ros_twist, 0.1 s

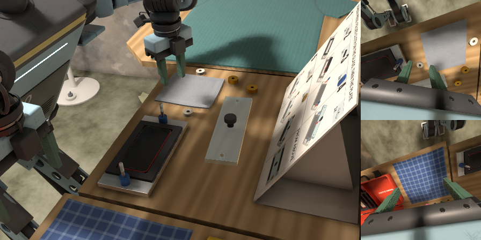R 359 -261 192, 0 0 -100, 0 100 0, 110. L 357 232 102, 0 0 -100, 43 90 0, 43. Camera 799 -549 635, -39 70 -60, 90 42 -9

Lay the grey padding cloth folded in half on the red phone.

right_twist: {linear: {x: 0.000, y: 0.000, z: 0.000}, angular: {x: 0.00, y: 0.00, z: 0.00}}
right_gripper: {position: 0.110}
left_twist: {linear: {x: -0.002, y: 0.112, z: -0.046}, angular: {x: 0.03, y: 0.02, z: 0.66}}
left_gripper: {position: 0.045}
